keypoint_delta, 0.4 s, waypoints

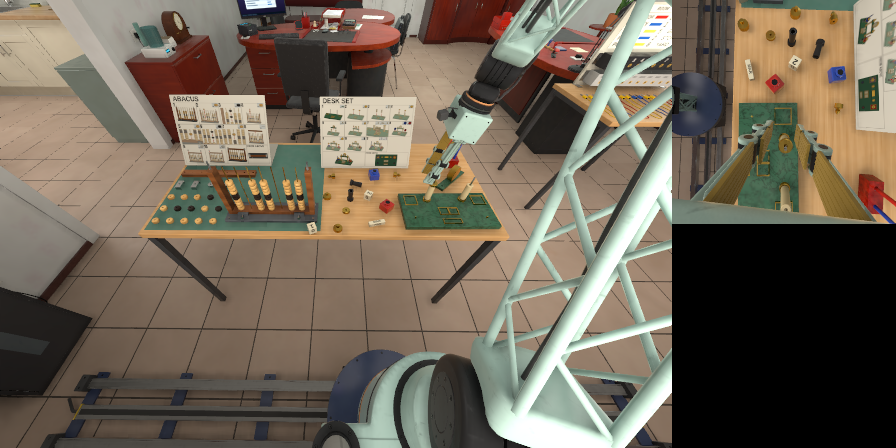R 338 520 644, -19 98 2, 14 0 99, 44. Base. Camera 1447, 0 79 62, 100 0 0

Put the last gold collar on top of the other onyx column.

R380535481494503515550502504 B500500500
